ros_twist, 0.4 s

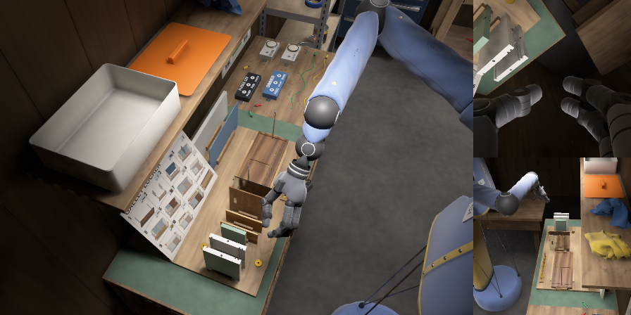R 596 97 373, 10 62 -78, -80 52 30, 25, tips 0 -25 176, 15 23 178, -15 23 178. Base. Camera 467 570 1332, 28 -54 -79, -90 -44 -1

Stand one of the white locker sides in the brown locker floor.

twist: {linear: {x: -0.044, y: 0.063, z: -0.028}, angular: {x: -0.21, y: 0.15, z: -0.28}}
gripper: {position: 0.026}
thumb: {thumb_x: 0.000, thumb_y: 0.000, thumb_z: 0.000}
index: {index_x: 0.000, index_y: 0.000, index_z: 0.000}
middle: {middle_x: 0.000, middle_y: 0.000, middle_z: 0.000}
cmd_vel: {linear: {x: 0.000, y: 0.000}, angular: {z: 0.000}}
